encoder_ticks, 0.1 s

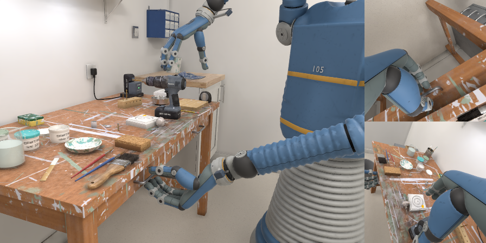R joints 161 -15 -20 130 -82 25 82, 577 -331 374, 0 0 -100, 100 0 0, 154, tips 26 -17 196, 37 167 199, 7 168 200, -22 168 194. L joints 60 29 84 73 -4 4 75, 851 17 32, 68 -72 15, -10 11 99, 29, tips 26 -47 198, 37 -102 200, 7 -103 199, -22 -104 194. Torso joints 217. Camera 1142 853 480, -41 -87 -27, -91 41 3
3885,1876,1823,3530,1114,2331,2982,154,26,-17,196,37,167,199,7,168,200,-22,168,194,2726,2376,2998,2880,1999,2097,2901,29,26,-47,198,37,-102,200,7,-103,199,-22,-104,194,217

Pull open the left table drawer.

3885,1878,1822,3530,1112,2331,2983,154,26,-17,196,37,167,199,7,168,200,-22,168,194,2744,2353,2978,2858,2015,2103,2908,29,26,-47,197,37,-102,199,7,-103,200,-22,-104,194,217
